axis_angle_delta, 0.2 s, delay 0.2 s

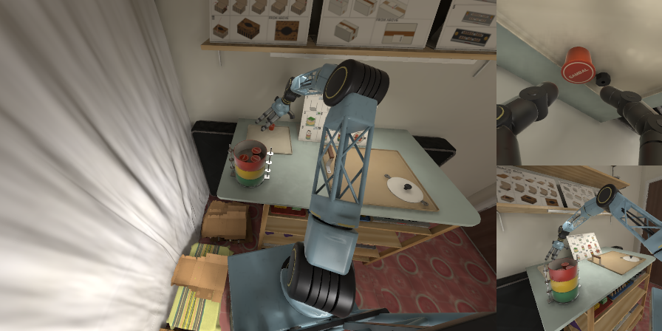R 936 -143 79, 36 23 -90, -51 86 2, 48, tips 0 -36 176, 30 125 156, 0 35 178, -30 125 156. Base. Camera 18 189 697, 66 -12 -74, -18 -98 0

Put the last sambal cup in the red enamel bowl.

position: 0.0 0.1 -2.2; rotation: -0.08 -0.58 -0.81 0.1; gripper: 5.6; thumb: 0.0 -0.4 0.0; index: 0.0 -0.1 0.0; middle: 0.0 0.4 0.0; ring: 0.0 0.1 -0.1
base: 0.0 0.0 0.0
